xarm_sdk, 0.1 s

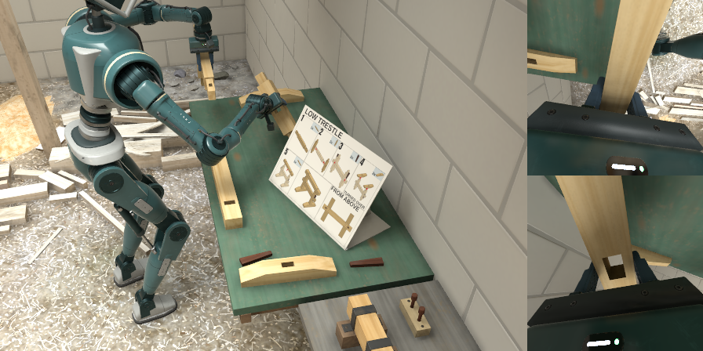R 604 -169 128, 71 46 -53, -70 39 -60, 56. L 438 102 227, 0 0 -100, -93 36 0, 36. Base. Camera -385 -1714 1220, 41 68 -61, 86 -52 0
right.set_servo_cartesian([604.3, -169.1, 128.3, -131.3, 36.8, -85.0])
right.set_gripper_position(430)
left.set_servo_cartesian([437.9, 101.7, 227.3, -179.9, 0.1, -110.9])
left.set_gripper_position(276)
base.move(0.0, 0.0, 0.0)

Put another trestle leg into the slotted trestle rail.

right.set_servo_cartesian([582.2, -200.1, 142.7, -124.9, 49.8, -83.3])
right.set_gripper_position(354)
left.set_servo_cartesian([437.5, 101.7, 229.4, -179.9, 0.6, -110.9])
left.set_gripper_position(0)
base.move(0.0, -0.2, 0.0)
